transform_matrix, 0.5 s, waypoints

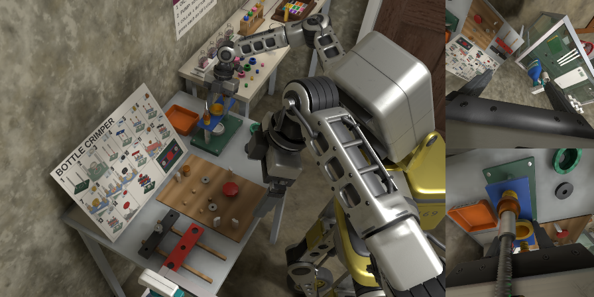R 382 -491 917, 17 28 -94, -86 51 -1, 52. L 316 119 1349, 29 -1 -96, 0 100 -1, 110. Base. Camera 386 533 1953, -1 -63 -78, -100 3 0
right matrix: -0.476 -0.863 0.172 0.382 -0.816 0.506 0.281 -0.491 -0.329 -0.006 -0.944 0.917; gripper: 0.052
left matrix: -0.956 -0.004 0.292 0.316 -0.006 1.000 -0.005 0.119 -0.292 -0.007 -0.956 1.349; gripper: 0.110
base: 0.000 0.000 0.000

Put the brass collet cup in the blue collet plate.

right matrix: -0.494 -0.863 0.107 0.382 -0.844 0.505 0.180 -0.494 -0.209 -0.001 -0.978 0.917; gripper: 0.042
left matrix: -0.956 -0.004 0.292 0.316 -0.006 1.000 -0.005 0.120 -0.292 -0.007 -0.956 1.349
